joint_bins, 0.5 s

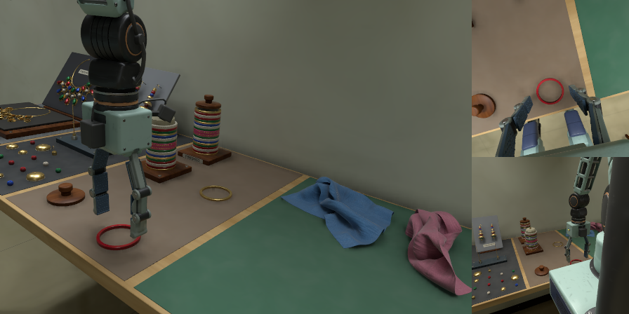R joints 31 29 19 137 -31 18 18, 347 -77 46, 0 -1 -100, -4 -100 1, 90. Torso joints 375. Base. Camera 14 -524 355, 78 53 -34, 59 -80 9

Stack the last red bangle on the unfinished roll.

114 141 112 126 119 115 137 166 128 128 128 128
